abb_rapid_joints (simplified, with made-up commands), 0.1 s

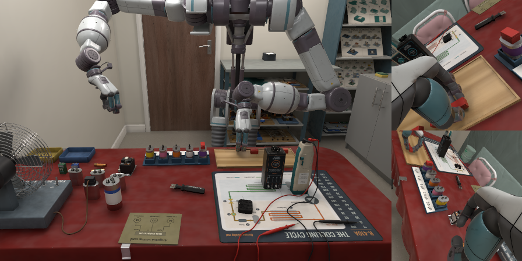R joints 60 103 -84 115 128 -34 -74, 374 -527 195, 1 -1 -100, 57 82 0, 10, tips 24 37 133, 26 80 136, 8 54 93. L joints 16 36 -70 134 -19 -98 82, 304 45 43, 0 0 -100, -98 -20 0, 12, tips 21 -40 153, 34 -72 154, 10 -72 154. Torso joints 554. Base. Camera 1438 65 600, -90 -18 -39, -19 98 -1
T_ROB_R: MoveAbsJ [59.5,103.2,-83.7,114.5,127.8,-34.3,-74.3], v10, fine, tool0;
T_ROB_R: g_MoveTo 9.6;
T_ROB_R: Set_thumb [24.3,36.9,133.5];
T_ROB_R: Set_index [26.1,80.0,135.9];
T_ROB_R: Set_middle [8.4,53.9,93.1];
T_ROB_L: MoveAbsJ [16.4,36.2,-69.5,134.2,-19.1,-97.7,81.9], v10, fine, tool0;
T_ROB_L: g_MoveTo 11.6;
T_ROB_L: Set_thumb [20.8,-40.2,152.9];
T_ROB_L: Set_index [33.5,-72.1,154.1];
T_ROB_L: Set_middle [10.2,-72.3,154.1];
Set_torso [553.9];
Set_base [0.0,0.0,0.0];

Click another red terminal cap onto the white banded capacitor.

T_ROB_R: MoveAbsJ [59.5,103.1,-83.7,114.5,127.8,-34.3,-74.3], v10, fine, tool0;
T_ROB_R: Set_thumb [24.3,37.0,133.5];
T_ROB_R: Set_index [26.2,79.5,135.8];
T_ROB_R: Set_middle [8.4,54.0,92.4];
T_ROB_L: MoveAbsJ [20.7,35.8,-70.1,138.1,-14.7,-98.7,75.3], v300, fine, tool0;
T_ROB_L: g_MoveTo 0.1;
T_ROB_L: Set_thumb [25.0,-74.8,138.7];
T_ROB_L: Set_index [30.7,-56.2,147.5];
T_ROB_L: Set_middle [8.1,-56.7,146.3];
